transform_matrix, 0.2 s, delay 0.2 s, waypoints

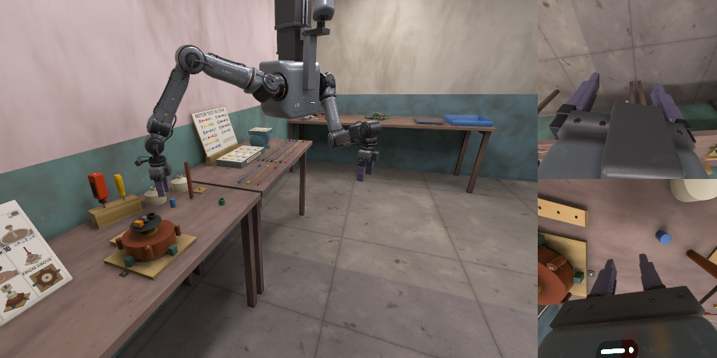R -133 -718 924, 0 0 -100, -72 69 0, 42. L 461 -44 949, 0 0 -100, 7 -100 0, 94. Base. Camera 890 -1097 1374, -65 66 -38, 72 70 -3
right matrix: -0.693 -0.721 0.002 -0.133 -0.721 0.693 -0.001 -0.718 -0.001 -0.002 -1.000 0.924; gripper: 0.042
left matrix: 0.998 0.069 0.003 0.461 0.069 -0.998 -0.001 -0.044 0.003 0.001 -1.000 0.949; gripper: 0.094
base: 0.000 0.000 0.000

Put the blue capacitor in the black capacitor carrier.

right matrix: -0.803 -0.596 0.002 -0.163 -0.596 0.803 -0.001 -0.693 -0.001 -0.002 -1.000 0.915
left matrix: 0.998 0.062 0.008 0.462 0.062 -0.998 -0.001 -0.044 0.008 0.002 -1.000 0.948
